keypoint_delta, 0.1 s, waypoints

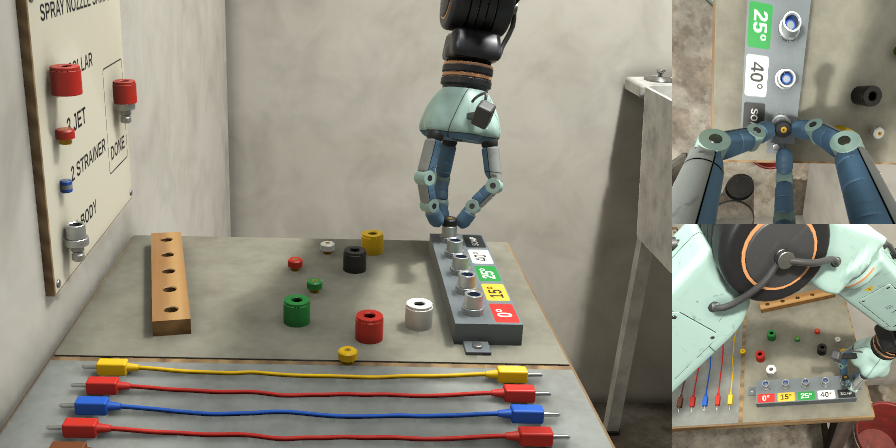R 139 322 966, -11 96 -27, -92 1 40, 22, tips 0 -18 146, 15 8 148, -19 11 146. Camera 373, 1 33 94, 100 -2 0

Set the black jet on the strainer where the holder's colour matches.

R500499500496501502504501498t500501500i498499499m500500500
